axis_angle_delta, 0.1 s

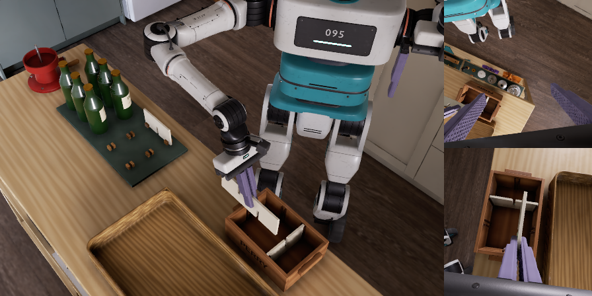R 538 -131 154, 19 28 -94, 82 -57 0, 5. L 389 207 460, 0 0 -100, 0 100 0, 128. Base. Camera 1216 -39 1140, -64 -16 -75, -24 97 0

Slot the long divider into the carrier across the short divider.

right position: 1.5 4.5 -0.2; rotation: 0.26 -0.75 -0.61 0.7; gripper: 0.0
left position: 0.0 0.0 0.0; rotation: -0.87 0.50 -0.02 0.1
base: 0.0 0.0 0.0
